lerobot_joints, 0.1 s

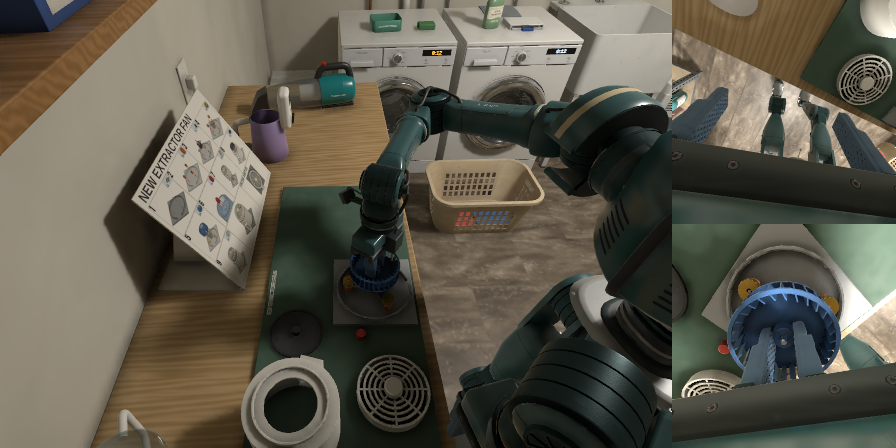R joints 69 58 -72 115 -100 94 104, 413 -250 91, 1 1 -100, -76 -64 -1, 20. L joints 115 41 -100 100 -70 94 -122, 449 172 261, 0 0 -100, 0 -100 0, 110. Torso joints 465. Base. Camera 605 225 709, -17 -69 -70, -97 25 -2
{"right_j1.pos": 68.8, "right_j2.pos": 58.3, "right_j3.pos": -72.1, "right_j4.pos": 114.6, "right_j5.pos": -100.4, "right_j6.pos": 93.5, "right_j7.pos": 104.0, "right_grip.pos": 19, "left_j1.pos": 115.2, "left_j2.pos": 40.7, "left_j3.pos": -99.5, "left_j4.pos": 99.9, "left_j5.pos": -70.2, "left_j6.pos": 93.8, "left_j7.pos": -121.6, "left_grip.pos": 100, "t1.pos": 465.0, "forward.pos": 0.0, "left.pos": 0.0, "turn_left.pos": 0.0}

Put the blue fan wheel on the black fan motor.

{"right_j1.pos": 68.4, "right_j2.pos": 58.3, "right_j3.pos": -72.2, "right_j4.pos": 114.5, "right_j5.pos": -100.7, "right_j6.pos": 93.2, "right_j7.pos": 104.0, "right_grip.pos": 10, "left_j1.pos": 115.2, "left_j2.pos": 40.7, "left_j3.pos": -99.5, "left_j4.pos": 99.9, "left_j5.pos": -70.2, "left_j6.pos": 93.8, "left_j7.pos": -121.6, "left_grip.pos": 100, "t1.pos": 465.0, "forward.pos": -0.1, "left.pos": 0.0, "turn_left.pos": 0.0}
